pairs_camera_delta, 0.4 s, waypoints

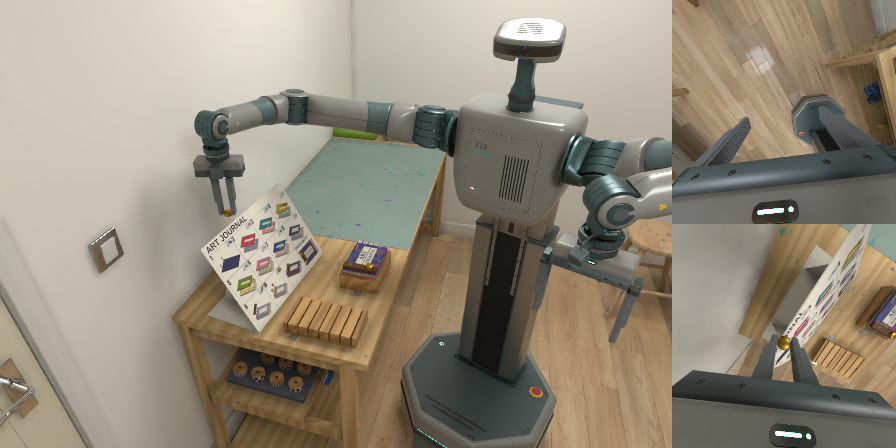R -315 -41 1366, 3 84 55, 100 -1 -4, 24. L 457 181 904, 4 84 55, -77 -32 55, 128. Base. Camera 1013, -4 -84 -55

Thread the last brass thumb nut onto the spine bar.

R: position x=+76 y=+16 z=-24 rotation rx=-0.7 ry=-16.1 rz=-11.3 grip=-8 | L: position x=+1 y=+1 z=+0 rotation rx=+0.0 ry=-0.1 rz=+0.1 | base forward=+0 left=+0 turn_left=+0.0
